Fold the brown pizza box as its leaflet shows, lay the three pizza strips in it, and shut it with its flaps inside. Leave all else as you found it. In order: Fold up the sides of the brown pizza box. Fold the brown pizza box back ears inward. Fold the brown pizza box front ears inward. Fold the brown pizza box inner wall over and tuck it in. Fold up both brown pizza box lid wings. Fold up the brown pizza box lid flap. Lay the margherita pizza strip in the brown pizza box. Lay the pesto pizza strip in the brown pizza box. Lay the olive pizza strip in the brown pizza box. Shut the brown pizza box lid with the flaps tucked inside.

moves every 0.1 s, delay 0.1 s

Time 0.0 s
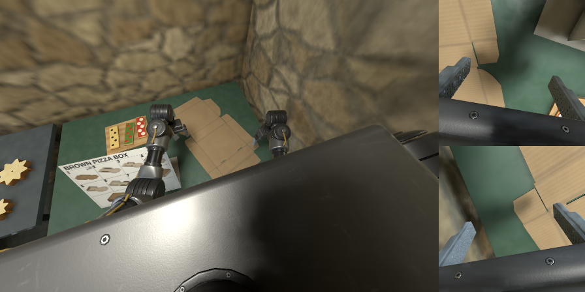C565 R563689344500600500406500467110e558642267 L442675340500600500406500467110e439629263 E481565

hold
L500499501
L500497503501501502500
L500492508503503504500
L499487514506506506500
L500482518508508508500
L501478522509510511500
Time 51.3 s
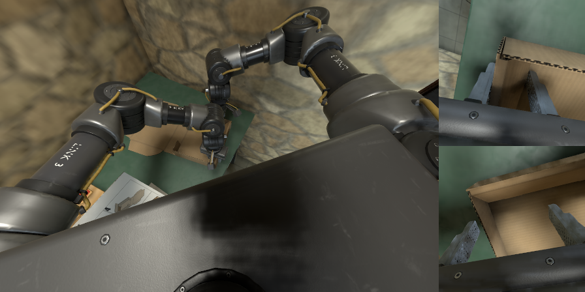C565 R500650346500600500466500406091e555557351 L495668308500600500406500534042e441572306 E481565

R517500495500500500488e515498501 L502501499500500500490
R515502495e513501500 L503499499500500500490
R513504495 L504499498500500500490
R508505496 L504500499500500499490
R504507498 L503501499500500499490
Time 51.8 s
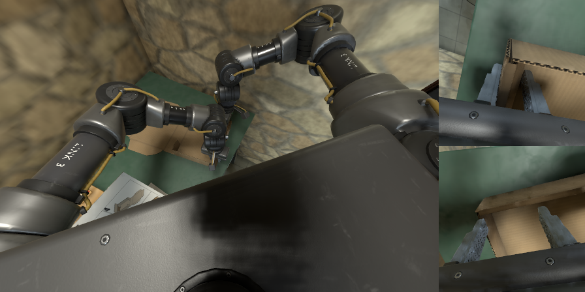C565 R508649343500600500466500406071e562555351 L496668308499600500406499533027e442572306 E481565

R501504500 L502501499499500499490
R500501500500500500503 L501501499499500498490
L500501499499500498490
R499500500500500500495 L500500500499500498491
L501500500499500498493
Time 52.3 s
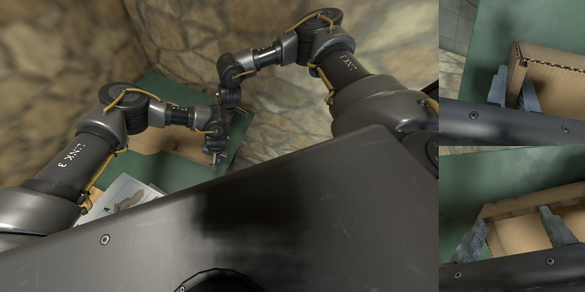C565 R508651343500600500466500406074e563557351 L496668308499600500406499533014e443572305 E481565

L500500500500500499493
L500500500500500499495
hold
hold
R500504499 L500500500500500500508
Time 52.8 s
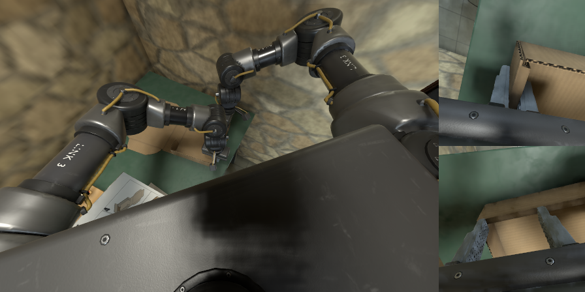C565 R508651343500600500466500406069e563557351 L496668308500600500406500533009e442572305 E481565

R500508500
R500509500 L500501500
R500510500
R500512500 L500501500
R501512500 L500502500
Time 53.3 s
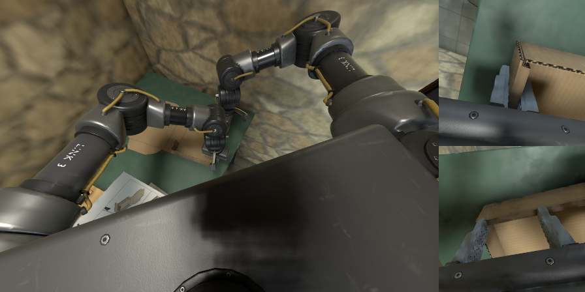C565 R508652344500600500467500406069e562558352 L496668308500600500406500533009e442573306 E481565

R501512500
hold
L500502500
hold
hold
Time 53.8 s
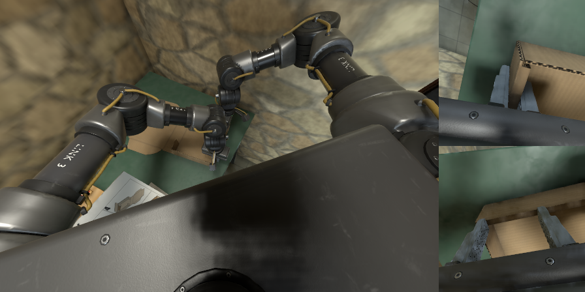C565 R508653344500600500467500406069e562558352 L496668308500600500406500533009e442573306 E481565

R501507500 L500501500500500500515
R501503500 L500500500500500500517
R501497500 L500498500
R501491500 L498496501500500501515
R500486500 L499492500
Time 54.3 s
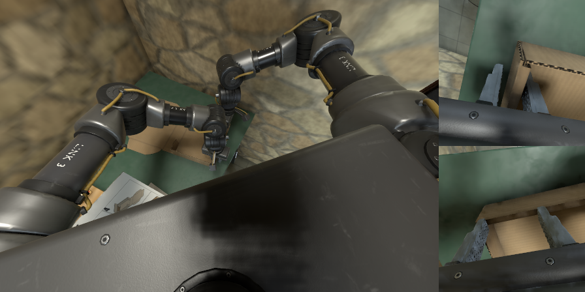C565 R508651343500600500466500406069e563558351 L496668307500600500406501533033e442572305 E481565

R500485499e499483501 L500487499e500488503
R500491500e498486501 L500475499e499479505
R500497500 L500462500
L500458500
L500462501
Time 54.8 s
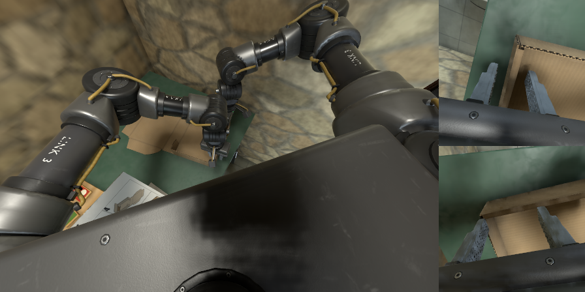C565 R508647343500600500466500406069e563552351 L496655308500600500406500533040e441564307 E481565

L500478500
hold
hold
hold
hold
B500500501
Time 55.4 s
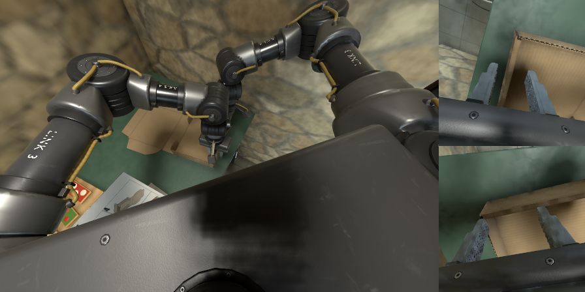C565 R508647343500600500466500406069e563552351 L496647308500600500406500533040e440557308 E481565

B506500509
B515500525
R498501502 L498501502 B525501543
R496502503 B534502558
L496501502 B539503566
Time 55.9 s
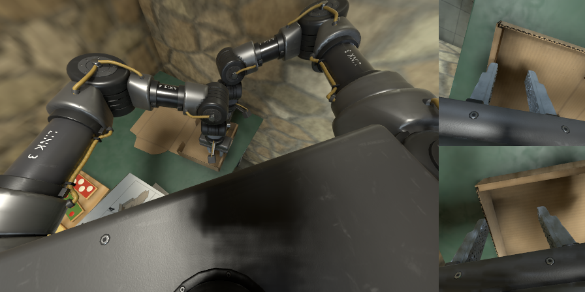C565 R508647343500600500466500406069e565552349 L496647308499600500406500533040e441558309 E481565

R497501501 L497500501 B540503567
R499499499 B539503564
B534502556
B526502543
B517501527
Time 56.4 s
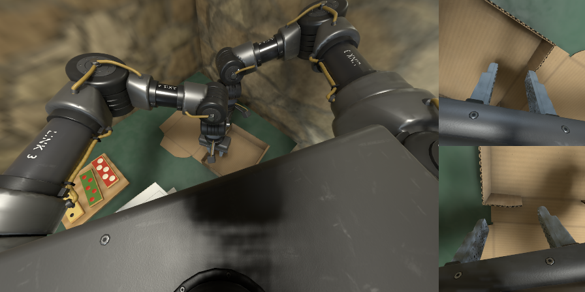C565 R508647343500600499466500406069e565552349 L496647307500600499406500533040e442557307 E481565

R502499498
R504499497 L503499497
hold
R501499499
hold
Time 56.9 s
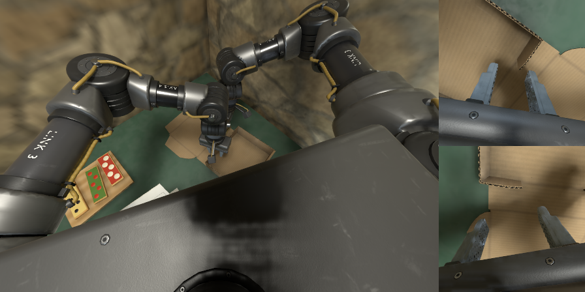C565 R508647343500600500466500406069e562552352 L496647308500600500406500533040e439557309 E481565

hold
hold
hold
hold
hold
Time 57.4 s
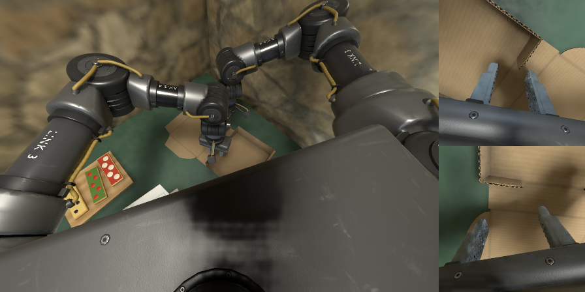C565 R508647343500600500466500406069e562552352 L496647308500600500406500533040e440557309 E481565

R498501505500496500500 L491501503500514500505e495486501
R496501510500492500500 L482501506500530500500e490480502
R494501514500489500500 L476501508500540500500e483482501
R494502516500487500500 L474501508500543499503e480486501
R493502520500484500500 L473501509500545499500
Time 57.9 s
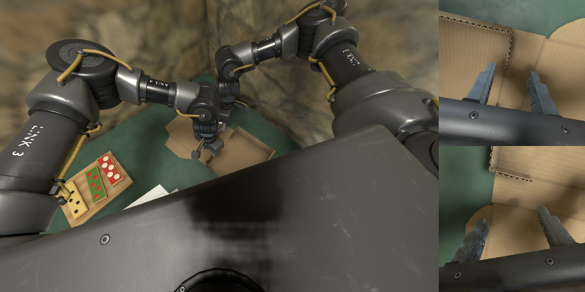C565 R507648348500600500478500402069e561552352 L489648310500600500429500570048e436552309 E481565

R492504522500482500500 L473502509500546500503
R492503524501481500500 L473502509500547500500
R494505524501481500500 L473502509500547500503e484485498
R495506524500481500500 L473502508500547500500
R495507524500481501500 L474503506500547500500
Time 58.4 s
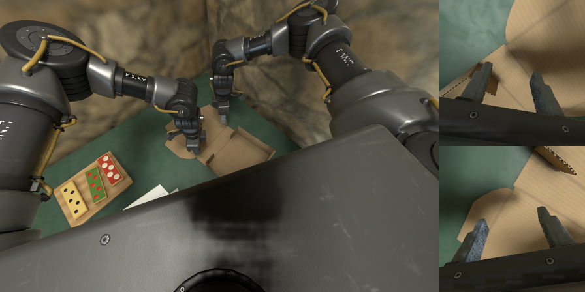C565 R503649359500600500512499401069e556551351 L475648315500600500506500600054e426545308 E481565

R496508523501481501500 L473505503500546500500
R496508523501481500500 L473507501500546500505
R496508524501481500500 L473509500500547500500e479502496
R495508524500481500500 L473509500500547499503e474508494
R496509523500481500500e481502497 L473510499500546499500e471513492
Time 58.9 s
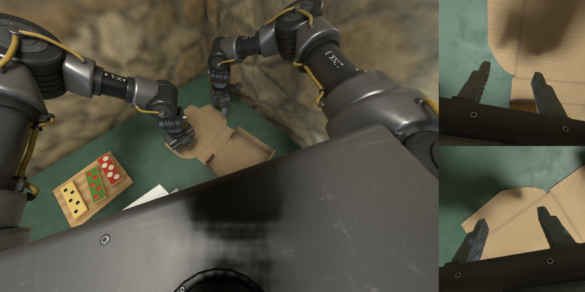C565 R501654372500600500545500411069e550552351 L460652316500600500579500561062e416541306 E481565

R496508523500481500500 L473509499500546500503e472512493
R496507523501482500500 L474509499500546500500
R497509521501482500500 L474511498500547500503
R497507520501484500500e484514495 L474509500501547500500e471517488
R498506518500486500500e485516494 L474508500501545500500e469519486
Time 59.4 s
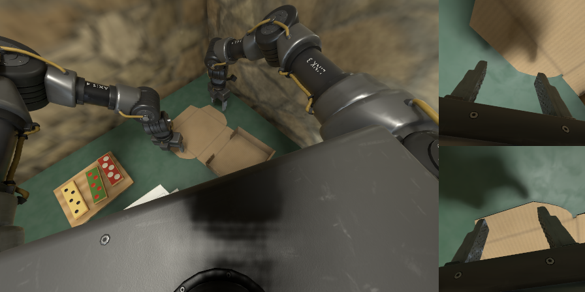C565 R499659384500600500573500431069e539556349 L446657316500600500598500480068e404546303 E481565

R497505513500489500500e487514495 L475508499500541500500e476514487
R498503511501491500500 L480506499500535500500e483509491
R499502506 L489504498500521500500
L497501499500507500505
R500500500500500500500
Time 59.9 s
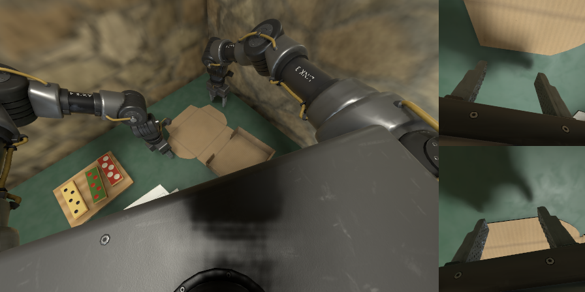C565 R498660390500600500582500443069e532561346 L437660315500600500571500430068e392553297 E481565

hold
R500500500 L500500500500500500497
hold
hold
hold
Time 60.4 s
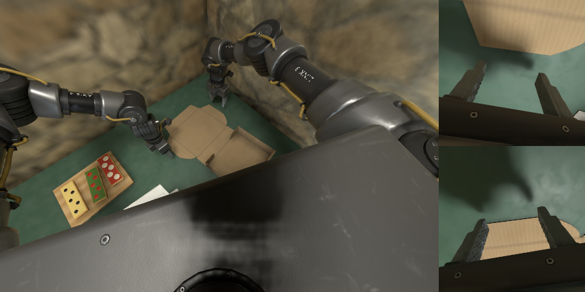C565 R498660390500600500582499443069e532561346 L437660315500600500571500430070e392553297 E481565

R500511500 L500511501
R500522500 L499522501
R500523499499500499500 L499522501499501499500
R499516499498500498500 L500515502499501498500e497517496
R497507497 L502508503499500498500e496512496
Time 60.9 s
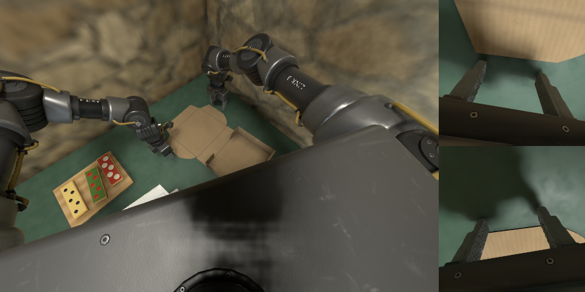C565 R498668389501600499582498443069e528568344 L436668315501600499571498429070e393558297 E481565

R496501495 L503503503e499509498
R496502494 L505501506
R495502494 L507502508
R495502494 L506502507
R495502494500499501500 L506502506501501500500
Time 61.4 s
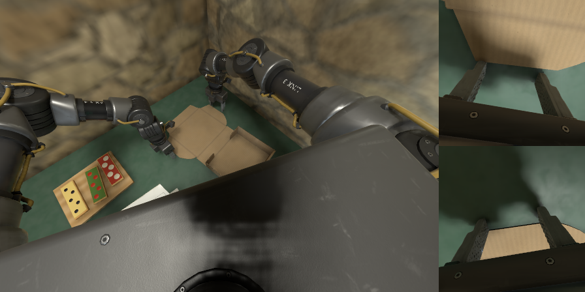C565 R496669388503600499582498443069e525569343 L437669317501600498572498430069e393562297 E481565

R495502494502499504500 L506501506504501502500
R495500495503498507500 L506500506506501504500
R496499495504497509500 L506498506507502505500
R495498495504498509500 L506498506508501505500
R494499493501502506500 L507499507506497503500
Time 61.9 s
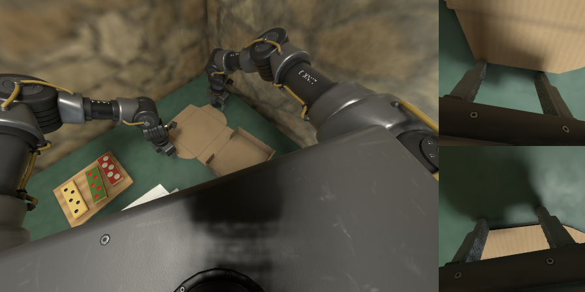C565 R497668388495600508581509442069e537566347 L438668318492600503572508431070e397562299 E481565

R493501492498507504500 L508500508504493500500
R494501494497509503500 L508501507504490498500
R496501496497509503500 L506501506504490498500
R495499495498506503500 L507498507504493498500
R494495494498503502500 L508495509
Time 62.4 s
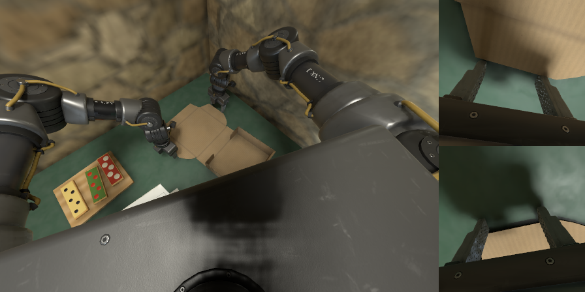C565 R497667388492599509572512431069e543566349 L438668317489599505580511441070e399562300 E481565

R491491492497501501500 L509491509503497498500
R489488489 L509488509502497496500
R486487485496499500500 L507493508501499495500
R483487482494498499500 L507501508501501494500
R480490481493497498500 L506506507500501494500
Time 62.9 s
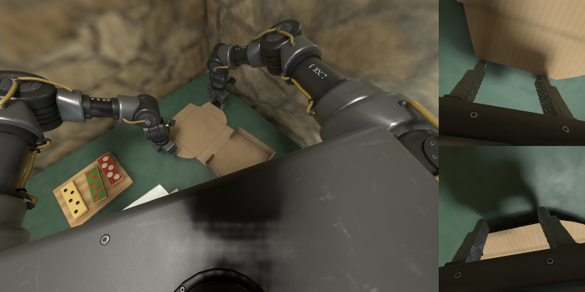C565 R496662386495600508574509433069e543562349 L438665317491600503579509439070e398560300 E481565

R482494482493497497500 L504506506499501494500
R482500482495498498500 L504505505499501494500
R483505482496500499500 L503505505500501494500
R486505483497500500500 L503503503500500496500
R487503484
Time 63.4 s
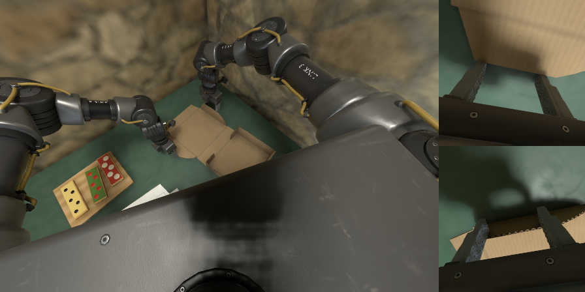C565 R489659379501600501577500436069e533560347 L439669318499600499577501436070e396563298 E481565

R488504485
R487507484
R488511486
R490514489
R494514492
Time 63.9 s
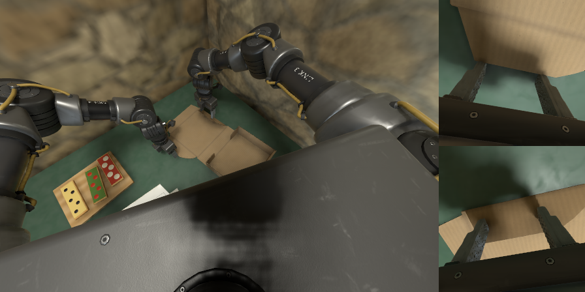C565 R483663372501600500577500436069e530562346 L439669318499600500577500436070e395563298 E481565

R496512495
R498511497 L503498504
R498510497 L505497506500500499500
R499507498 L506493507
L507489509
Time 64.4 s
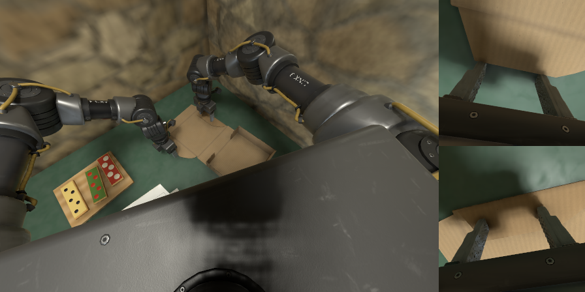C565 R482667371501600501577500436069e527566344 L439668319499600499577500436070e396563299 E481565

L509485512
L511483514
L513484515
L515487517
L516493518
